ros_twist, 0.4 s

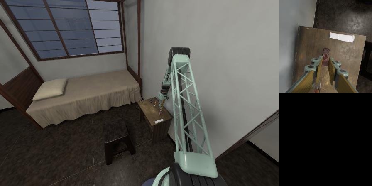R 770 -463 696, 0 1 -100, 0 100 1, 20. Camera 60 174 1605, 73 -32 -60, -40 -91 0

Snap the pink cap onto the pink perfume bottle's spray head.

twist: {linear: {x: -0.014, y: -0.001, z: -0.010}, angular: {x: 0.00, y: 0.00, z: 0.00}}
gripper: {position: 0.000}
